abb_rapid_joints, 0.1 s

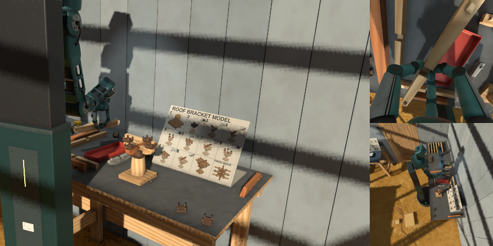R joints 0 6 101 35 -85 123, 452 63 125, 2 2 -100, -50 -86 -2, 13, tips 0 -27 153, 8 5 149, -7 4 152. Torso joints 752. Base. Camera -1106 -805 696, 93 25 -29, 28 -96 7
MoveAbsJ [0.3,6.2,100.9,35.0,-84.5,123.4], vmax, fine, tool0;
g_MoveTo 13.3;
Set_thumb [0.0,-26.8,153.4];
Set_index [8.4,4.8,149.1];
Set_middle [-7.3,4.2,152.1];
Set_torso [751.9];
Set_base [0.0,0.0,0.0];

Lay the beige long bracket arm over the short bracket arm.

MoveAbsJ [7.0,0.6,112.1,33.5,-87.7,128.8], vmax, fine, tool0;
g_MoveTo 0.2;
Set_thumb [0.0,-10.8,146.4];
Set_index [8.3,-0.2,147.9];
Set_middle [-0.3,-7.8,145.2];
